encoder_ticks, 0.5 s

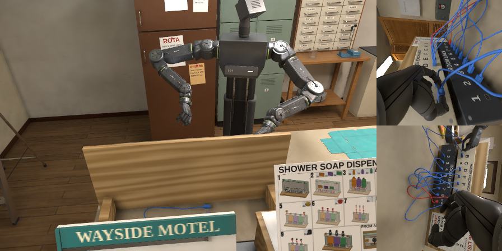R joints 62 79 -95 130 0 -46 27, 473 -302 184, 56 -47 -68, 64 77 0, 16, tips 14 19 91, 14 59 91, 5 36 62, -8 34 56, -18 33 50. L joints 56 37 -69 87 33 -27 -17, 667 113 198, 72 12 -69, -34 92 -18, 4, tips 15 -26 91, 19 -48 92, 6 -37 53, -8 -36 47, -19 -35 43. Torso joints 815. Base. Camera 1737 30 1019, -82 -19 -54, -20 98 -4
2754,2947,963,3526,2044,1526,2357,16,14,19,91,14,59,91,5,36,62,-8,34,56,-18,33,50,2686,2472,1259,3038,2428,1737,1850,4,15,-26,91,19,-48,92,6,-37,53,-8,-36,47,-19,-35,43,815,0,0,2048

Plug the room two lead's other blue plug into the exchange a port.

2754,2946,963,3526,2045,1526,2357,16,14,18,91,14,59,91,5,36,63,-8,34,56,-18,33,50,2707,2469,1240,3011,2465,1757,1825,0,19,-38,86,17,-37,85,6,-37,53,-8,-37,47,-19,-35,43,815,0,0,2048
